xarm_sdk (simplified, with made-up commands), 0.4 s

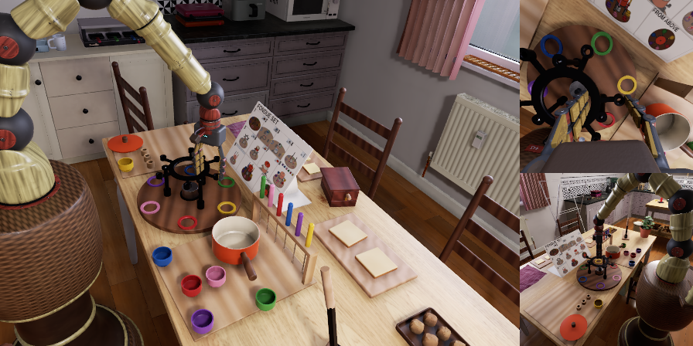R 523 -229 156, 0 0 -100, 26 -97 0, 73. Base. Camera -231 -1028 927, 65 50 -57, 65 -75 7
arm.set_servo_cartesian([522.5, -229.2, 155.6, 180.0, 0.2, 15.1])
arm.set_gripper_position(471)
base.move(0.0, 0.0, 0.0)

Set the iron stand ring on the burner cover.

arm.set_servo_cartesian([521.5, -229.4, 152.5, 180.6, 0.1, 15.1])
arm.set_gripper_position(412)
